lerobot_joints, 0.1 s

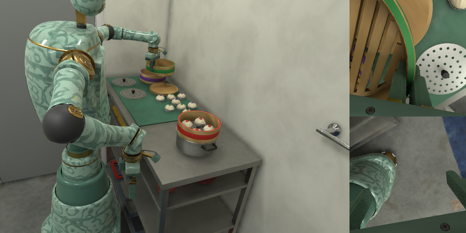R joints 46 90 -83 133 79 -72 71, 239 -380 892, -1 0 -100, 1 -100 0, 110. L joints 71 82 -70 87 119 -103 -4, 409 556 1026, 1 1 -100, -65 -76 -2, 6. Torso joints 393. Base. Camera 200 -1103 1579, 21 86 -47, 98 -18 10
{"right_j1.pos": 45.9, "right_j2.pos": 90.5, "right_j3.pos": -83.3, "right_j4.pos": 133.4, "right_j5.pos": 78.7, "right_j6.pos": -72.0, "right_j7.pos": 70.8, "right_grip.pos": 100, "left_j1.pos": 71.2, "left_j2.pos": 82.2, "left_j3.pos": -70.2, "left_j4.pos": 87.3, "left_j5.pos": 118.8, "left_j6.pos": -103.4, "left_j7.pos": -3.7, "left_grip.pos": 6, "t1.pos": 392.6, "forward.pos": 0.0, "left.pos": 0.0, "turn_left.pos": 0.0}

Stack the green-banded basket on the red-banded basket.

{"right_j1.pos": 45.9, "right_j2.pos": 90.5, "right_j3.pos": -83.3, "right_j4.pos": 133.4, "right_j5.pos": 78.7, "right_j6.pos": -71.8, "right_j7.pos": 70.7, "right_grip.pos": 100, "left_j1.pos": 71.5, "left_j2.pos": 81.0, "left_j3.pos": -69.6, "left_j4.pos": 96.1, "left_j5.pos": 119.2, "left_j6.pos": -105.3, "left_j7.pos": 2.1, "left_grip.pos": 0, "t1.pos": 392.7, "forward.pos": 0.0, "left.pos": 0.0, "turn_left.pos": 0.0}
